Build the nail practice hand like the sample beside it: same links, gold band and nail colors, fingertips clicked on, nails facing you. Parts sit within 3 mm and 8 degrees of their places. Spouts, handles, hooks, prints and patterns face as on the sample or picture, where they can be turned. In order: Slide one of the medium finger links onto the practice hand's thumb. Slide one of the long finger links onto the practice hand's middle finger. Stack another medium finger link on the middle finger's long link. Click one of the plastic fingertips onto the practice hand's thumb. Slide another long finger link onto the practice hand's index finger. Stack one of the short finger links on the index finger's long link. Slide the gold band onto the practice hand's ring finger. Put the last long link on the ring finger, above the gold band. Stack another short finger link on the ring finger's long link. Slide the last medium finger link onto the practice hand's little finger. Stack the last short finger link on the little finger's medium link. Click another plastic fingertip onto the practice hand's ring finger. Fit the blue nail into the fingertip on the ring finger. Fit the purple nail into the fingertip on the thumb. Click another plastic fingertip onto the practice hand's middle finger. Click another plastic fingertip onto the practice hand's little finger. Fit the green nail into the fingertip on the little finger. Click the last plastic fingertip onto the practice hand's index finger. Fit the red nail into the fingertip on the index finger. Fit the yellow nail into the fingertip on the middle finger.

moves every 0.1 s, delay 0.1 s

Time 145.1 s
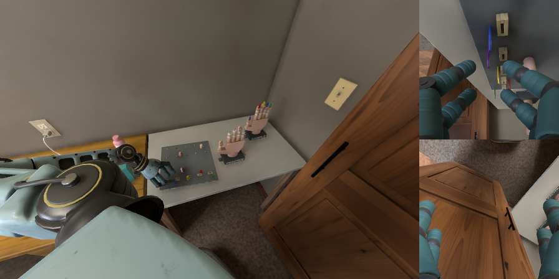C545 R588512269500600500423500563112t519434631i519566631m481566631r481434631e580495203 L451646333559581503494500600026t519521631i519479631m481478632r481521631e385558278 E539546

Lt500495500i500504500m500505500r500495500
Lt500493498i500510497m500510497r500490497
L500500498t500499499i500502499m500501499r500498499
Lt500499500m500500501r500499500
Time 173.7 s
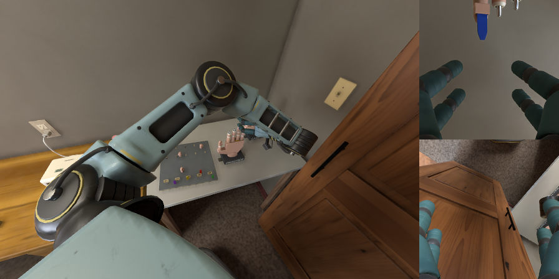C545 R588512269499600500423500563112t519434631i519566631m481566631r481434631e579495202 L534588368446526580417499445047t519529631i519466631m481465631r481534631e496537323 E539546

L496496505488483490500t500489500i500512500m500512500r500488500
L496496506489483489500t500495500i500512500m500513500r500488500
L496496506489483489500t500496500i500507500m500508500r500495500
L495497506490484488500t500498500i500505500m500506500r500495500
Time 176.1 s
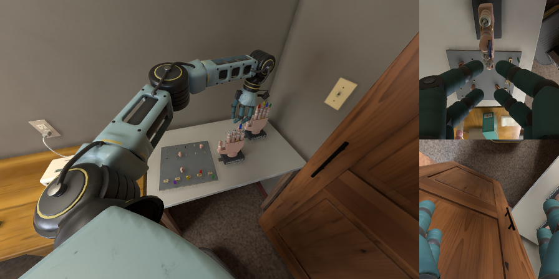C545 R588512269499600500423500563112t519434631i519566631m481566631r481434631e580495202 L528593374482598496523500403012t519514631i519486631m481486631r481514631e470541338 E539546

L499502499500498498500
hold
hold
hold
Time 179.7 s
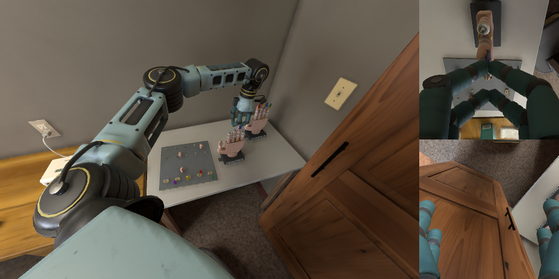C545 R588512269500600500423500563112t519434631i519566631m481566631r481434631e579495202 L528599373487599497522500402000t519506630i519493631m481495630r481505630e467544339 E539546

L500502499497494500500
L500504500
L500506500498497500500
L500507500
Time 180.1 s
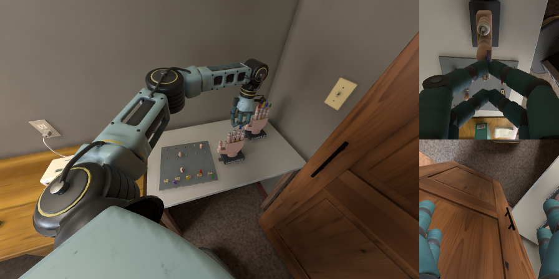C545 R588512269500600500423500563112t519434631i519566631m481566631r481434631e580495202 L528600374487599494527498404000t519506630i519493631m481495630r481505630e468544339 E539546

L500507500
hold
L499505500
L499505500500500501500
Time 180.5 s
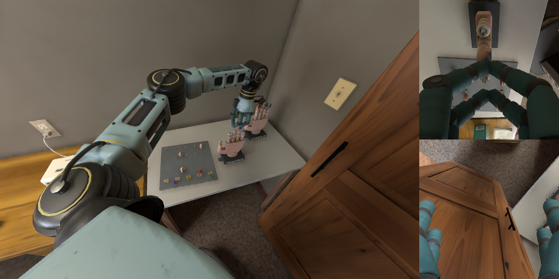C545 R588512269500600500423500563112t519434631i519566631m481566631r481434631e580495203 L528601374487599494528497404000t519506630i519493630m481495630r481505630e469545339 E539546

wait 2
L499501499t500493497i500512495m500511495r500489495
L499498498t500500501i500501500m500499500r500499500
L499497498t500502500i500498500m500498500r500502500
L498497498t500504500i500496500m500496500r500504500
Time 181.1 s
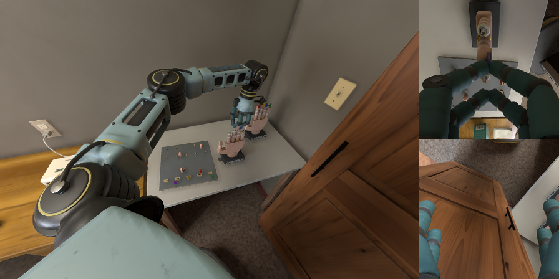C545 R588512269499600500423500563112t519434631i519566631m481566631r481434631e580495203 L528600374487599494528498404000t518507631i519493631m481494630r481506630e469545339 E539546

L498492498t500506500i500494500m500495500r500506500
L498485498t500507500i500494500r500506501
L499477498t500504500i500496500m500496501
L498474497i500499500m500497501
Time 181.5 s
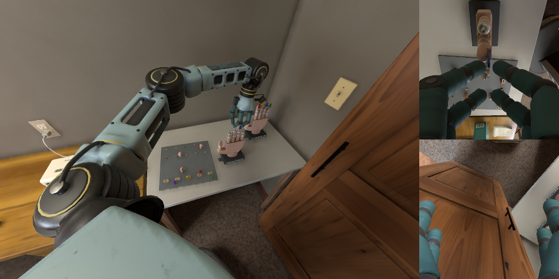C545 R588512269500600500423500563112t519434631i519566631m481566631r481434631e579495202 L528598373486599494528497404009t518512631i519487631m481489630r481511630e468544338 E539546

L493480495r500502500
L486491492
L476506487
L466517482
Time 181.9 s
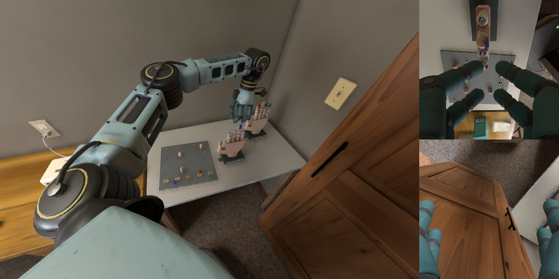C545 R588512269499600500423500563112t519434631i519566631m481566631r481434631e579495202 L526591372487599494527498404012t518514631i519486631m481487631r481513631e465541339 E539546

L458526477500501500500
L454530474
L452532473500501500500
L451533472500501500500
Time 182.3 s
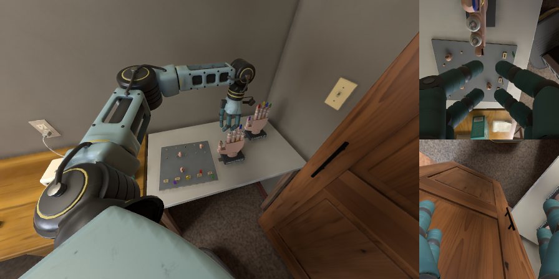C545 R588512269499600500423500563112t519434631i519566631m481566631r481434631e580495202 L513599365487599495527498404012t518514631i519486631m481486631r481514631e449544340 E539546

L451534472500501500500
L451533472500501500500
L451533472500501501500
L451533472500502501500
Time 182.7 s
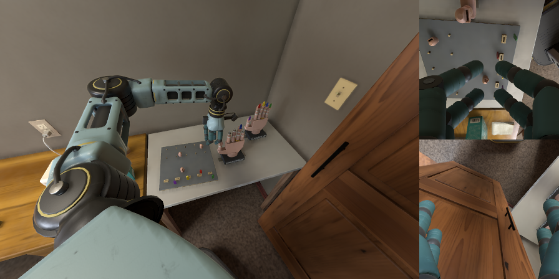C545 R588512269499600500423500563112t519434631i519566631m481566631r481434631e580495202 L496611356487599496525499403012t518514631i519486631m481486631r481514631e430549337 E539546

L451533472
L451533472
L452533472500501500500
L452532473
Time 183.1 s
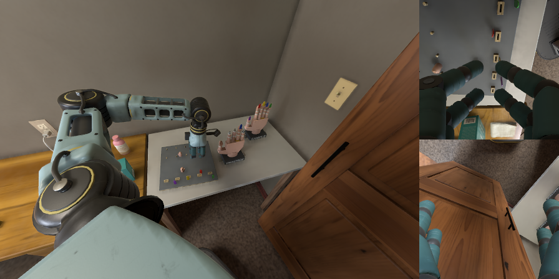C545 R588512269499600500423500563112t519434631i519566631m481566631r481434631e580495202 L479623347487599496524500403012t518514631i519486631m481486631r481514631e414554329 E539546

L452532473500501500500
L452532473500501500500
L455533474e472503463
L461534477500501501500e477502469
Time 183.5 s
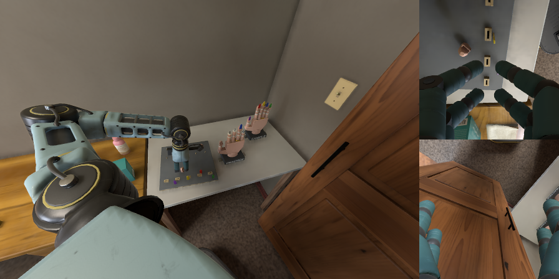C545 R588512269499600500423500563112t519434631i519566631m481566631r481434631e580495203 L463634338487599497522500403012t518514631i519486631m481486631r481514631e401557316 E539546

L472530483
L483525489
L492515495
hold
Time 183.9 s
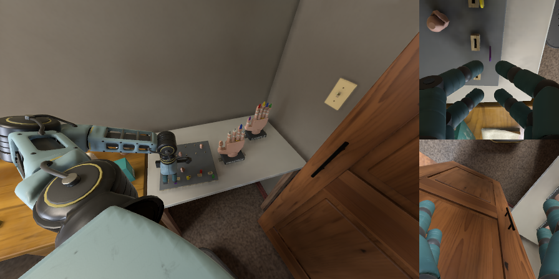C545 R588512269500600500423500563112t519434631i519566631m481566631r481434631e580495203 L452645332486599497522500402012t518514631i519486631m481486631r481514631e395557308 E539546

hold
hold
hold
hold
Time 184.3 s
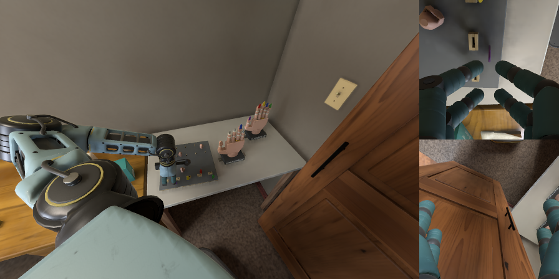C545 R588512269500600500423500563112t519434631i519566631m481566631r481434631e580495203 L451647332486599497522500402012t518514631i519486631m481486631r481514631e395557308 E539546

hold
L501500499
hold
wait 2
L500502500501505499500
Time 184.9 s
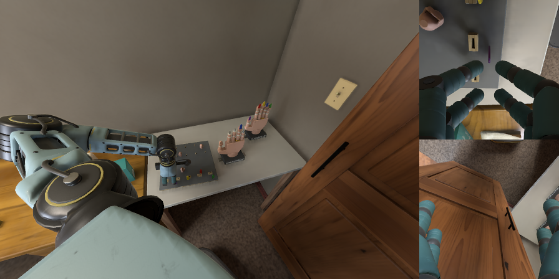C545 R588512269500600500423500563112t519434631i519566631m481566631r481434631e580495203 L451647332486599497522500402012t518514631i519486631m481486631r481514631e395557309 E539546

L499506500501508499500
L499509500500507500500
L500510500500504500500
L500507499
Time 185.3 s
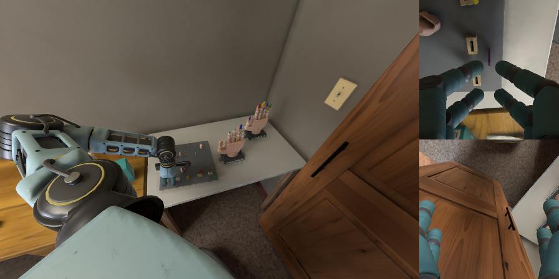C545 R588512269500600500423500563112t519434631i519566631m481566631r481434631e580495203 L451650332487599498515500401012t518514631i519486631m481486631r481514631e396557309 E539546

hold
hold
hold
L500501499t500496500i500504500m500505500r500496500
hold
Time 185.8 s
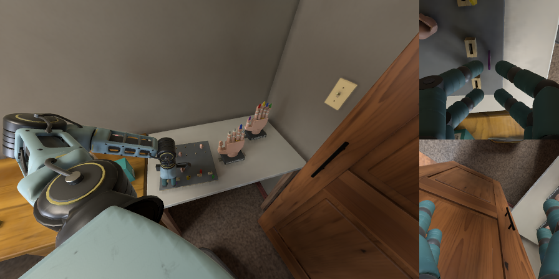C545 R588512269500600500423500563112t519434631i519566631m481566631r481434631e580495203 L451651332487599498514500401012t518514631i519486631m481486631r481514631e396557310 E539546

Lt500496500i500504500m500505500r500496500
L500500499t500496500i500504500m500505500r500495500
L500500499t500496500i500504500m500505500
Lt500496500i500504500r500496500
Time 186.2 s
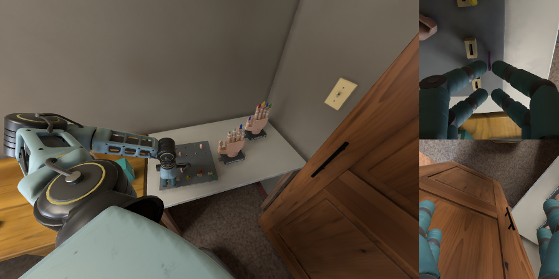C545 R588512269500600500423500563112t519434631i519566631m481566631r481434631e580495203 L451651332487599498514500401003t518510631i519490631m481491631r481510631e396557310 E539546

Lt501500500i500501500m500501500r500499500
Lt500495497i500509495m500509495r500491495
Lt500489494i500518490m500518490r500483491
L500499499t500485492i500523487m500523486r500478487
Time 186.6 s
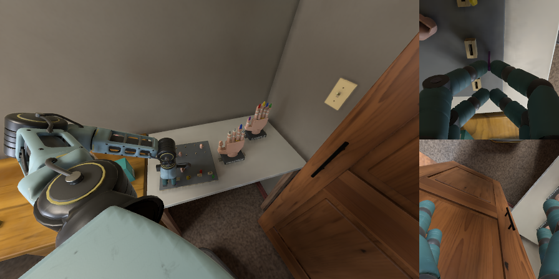C545 R588512269500600500423500563112t519434631i519566631m481566631r481434631e580495203 L451652332487599498514500401000t519508631i519492631m481494631r481507631e397557310 E539546

L500493499i500521488
L501486499
L505477502
L512470506
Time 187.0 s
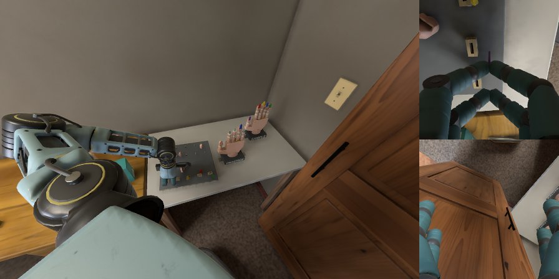C545 R588512269500600500423500563112t519434631i519566631m481566631r481434631e580495203 L451650332487599498514500401000t519507630i519494630m481496630r481506630e396557309 E539546

L525466514500499500500
L537464522
L545465528500498500500
L549466530
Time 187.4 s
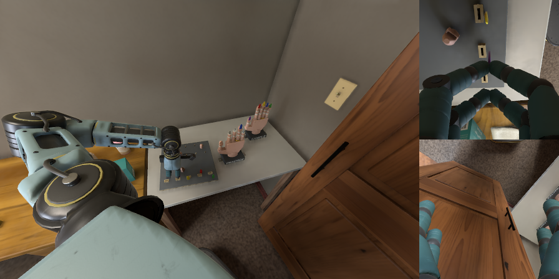C545 R588512269500600500423500563112t519434631i519566631m481566631r481434631e580495203 L458639337487599498515500401000t519506630i519494630m481496630r481506630e398557313 E539546

L551466530500498500500
L551466530e543490538
Re501499499 L551466530501498500500e546487534
L551466531501498500500e549484530
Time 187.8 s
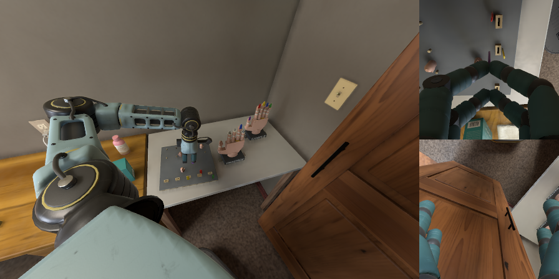C545 R588513269500600500423500563112t519434631i519566631m481566631r481434631e580495202 L475627348486599497517500401000t519506630i519494630m481496630r481506630e411555326 E539546

L551467531501498500500
L550466530501498499500
L547469528
L542473525501499499500
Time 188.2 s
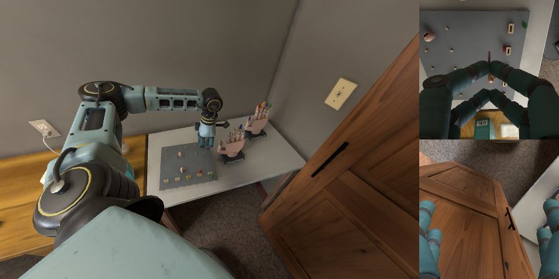C545 R588512269500600500423500563112t519434631i519566631m481566631r481434631e580495202 L493616359486599497519500402000t519506630i519494630m481496630r481506630e428550336 E539546

L532484519
L521496512
L511509506501499500500
L505515503
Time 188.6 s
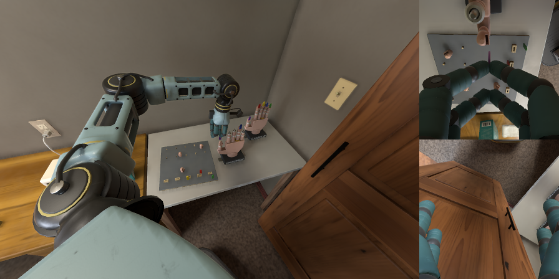C545 R588512269500600500423500563112t519434631i519566631m481566631r481434631e580495202 L505609366486599497520500402000t519506630i519494630m481496630r481506630e441548340 E539546

L501513501
hold
L499502499
hold
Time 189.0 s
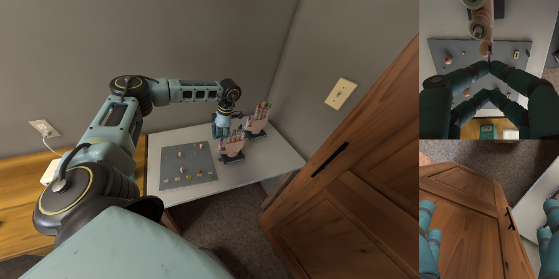C545 R588512269500600500423500563112t519434631i519566631m481566631r481434631e580495202 L507613367486599498521501402000t519506630i519494630m481496630r481506630e443549340 E539546

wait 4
L499500498
hold
hold
Li501521488
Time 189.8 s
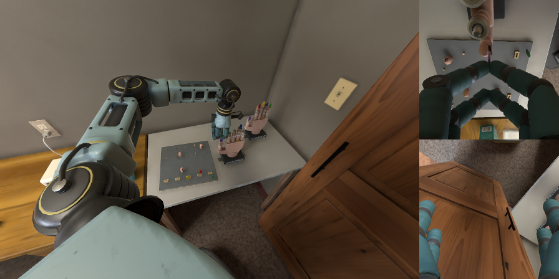C545 R588512269500600500423500563112t519434631i519566631m481566631r481434631e580495202 L506614367486599498521501402000t519506630i519494630m481496630r481506630e443549340 E539546

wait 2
L500503499500497500500i501521488
L500506498501494501500i501521488
L500509498501494501500i501521488
L500510498i501521488
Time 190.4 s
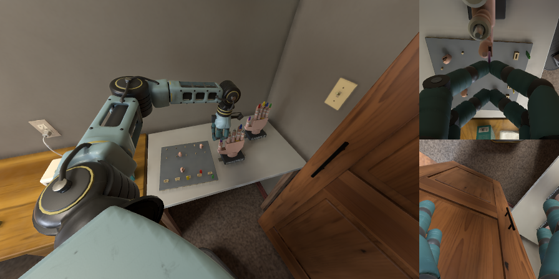C545 R588512269500600500423500563112t519434631i519566631m481566631r481434631e580495202 L506615367486599498525501403000t519506630i519494630m481496630r481506630e443550340 E539546

L500510499i501521488
L500509500i501521488
L500509501i502521488
L500509501t499487494i502521488
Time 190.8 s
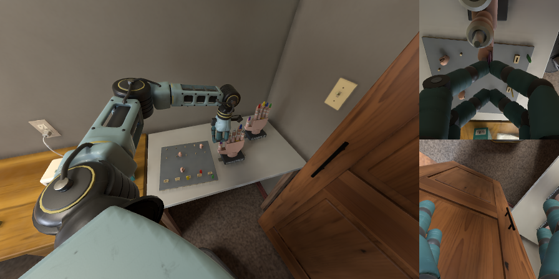C545 R588512269500600500423500563112t519434631i519566631m481566631r481434631e580495202 L506619367486599498527502404000t519506630i519494630m481496630r481506630e444551340 E539546

L500507500i502521488
L499505500i502521488
Li502521488
Li502521488
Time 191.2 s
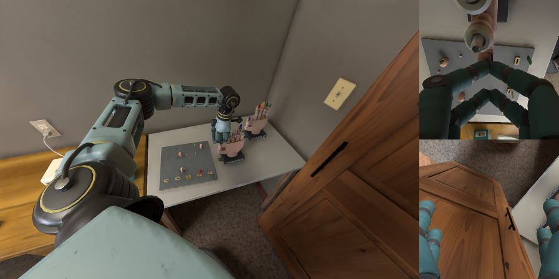C545 R588512269500600500423500563112t519434631i519566631m481566631r481434631e580495203 L507620368486599498527502404000t518506630i519494630m481496630r481506630e444552341 E539546

Li502520489
Li502520489
L499503500t500493497i501511495m500511494r500489495
L499500499t500501500i500501500m500499500r500499500
L499498499t500502500i500498500m500498500r500502500
Lt500504500i500496500m500496500r500504500
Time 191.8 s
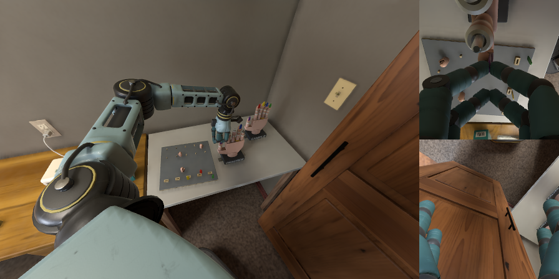C545 R588512269499600500423500563112t519434631i519566631m481566631r481434631e580495203 L507620368486599498527502404000t518507630i519493630m481495631r481506630e444551341 E539546

L499495498t500510500i500489500m500488500r500511500
L499489498t500516500i500485500m500486500r500513500
L498485497500498500500t500511501i500488501
L495485497500497501500i500493501m500493500
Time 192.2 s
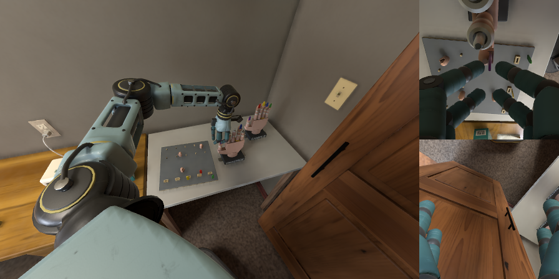C545 R588512269500600500423500563112t519434631i519566631m481566631r481434631e580495202 L507618367486599498527502404016t518517630i519485630m481485631r481515631e444551340 E539546

L489491495500495501500m500496500r500504500
L481501491499492502500
L472512487499488503500
L462521483498483503500e472503493
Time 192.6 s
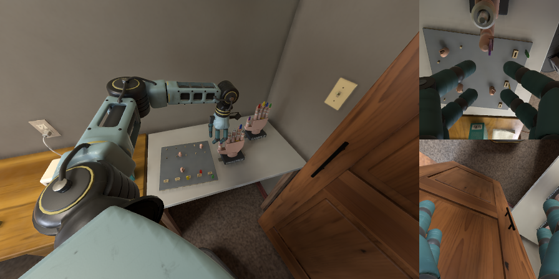C545 R588512269499600500423500563112t519434631i519566631m481566631r481434631e580495202 L503615366485599497532502405028t518523631i519478631m481478631r481522631e440550340 E539546

L456525481497480504500e468505491
L453527479496479504500
L453529479496479504500
L453529479496478504500
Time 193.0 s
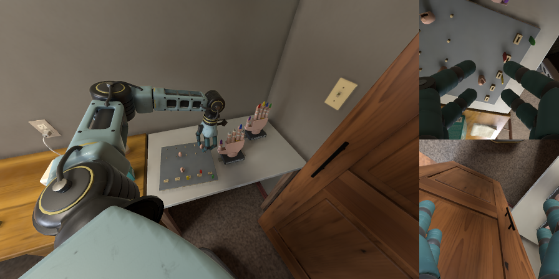C545 R588512269499600500423500563112t519434631i519566631m481566631r481434631e580495202 L489623360482598490552501415028t518523631i519478631m481478631r481522631e430552337 E539546

L453529479496478504500
L453529479496478503500
L455530480496479503500
L458531482496480503500
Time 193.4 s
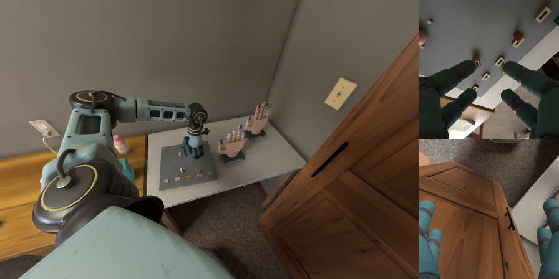C545 R588512269499600500423500563112t519434631i519566631m481566631r481434631e580495202 L473634353482597481573500431028t518523631i519478631m481478631r481522631e417556331 E539546

L467530485497484502500
L478526490498490501500
L488519494
hold
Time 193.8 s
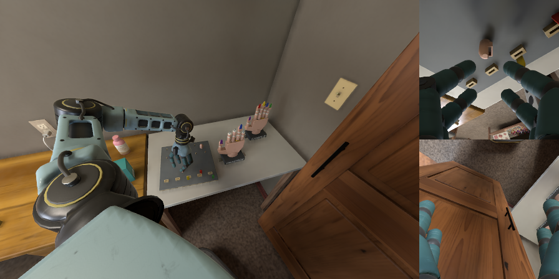C545 R588512269500600500423500563112t519434631i519566631m481566631r481434631e580495203 L461644348484595474585499447028t518523631i519478631m481478631r481522631e411558326 E539546

hold
hold
hold
L500506499500500501500
L500512498500499501500
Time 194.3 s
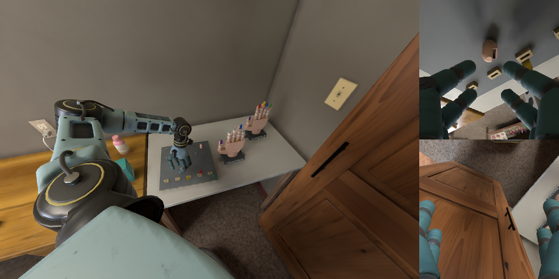C545 R588512269500600500423500563112t519434631i519566631m481566631r481434631e580495202 L459647347485595473586499448028t518523631i519478631m481478631r481522631e411558326 E539546

L500517498
L500517498
L500511499
hold
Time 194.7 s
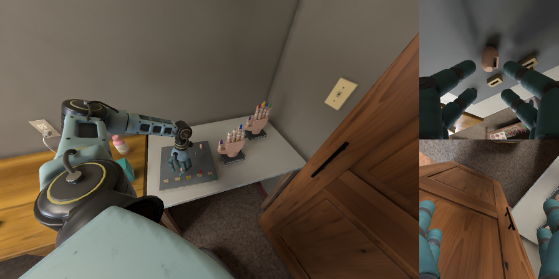C545 R588512269500600500423500563112t519434631i519566631m481566631r481434631e580495202 L459652347484595473586500449028t518523631i519478631m481478631r481522631e413559327 E539546

hold
hold
L500501499t501495500i500505500m500505500r500496500
L500502499
Lt500495500i500505500
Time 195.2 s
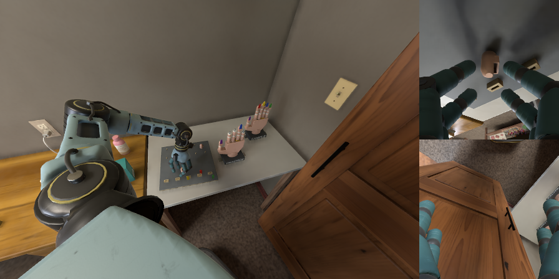C545 R588512269500600500423500563112t519434631i519566631m481566631r481434631e580495202 L459654347484595473586500449027t518522631i519479631m481478631r481522631e413559328 E539546

Lt500495500i500505500m500505500r500496500
Lt500495500i500505500m500505500r500496500
Lt500498500i500503500
Lt500501500i500500499m500505500r500496501
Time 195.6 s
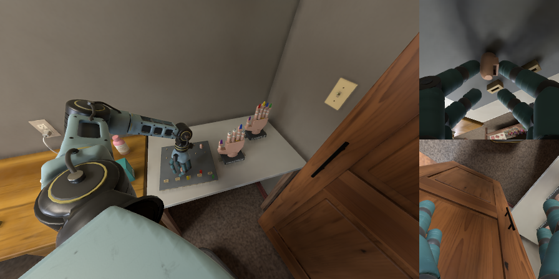C545 R588512269500600500423500563112t519434631i519566631m481566631r481434631e580495202 L459654347484595473586500449016t519516631i519483632m481484631r481517631e414560328 E539546

Li500500499m500505500r500496500
Lm500505500r500496500
Lm500505500r500495500
Lm500505500r500495500
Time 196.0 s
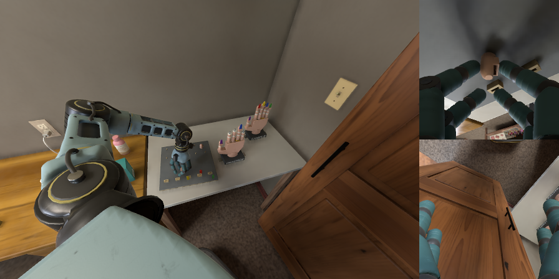C545 R588512269500600500423500563112t519434631i519566631m481566631r481434631e580495202 L459654347484595473586500449018t519517631i519483631m481490631r481513631e414560328 E539546

Lm500505500
Lr500495500
L500498499r500495500
L500493499t500494498i500508498m500507497r500493497
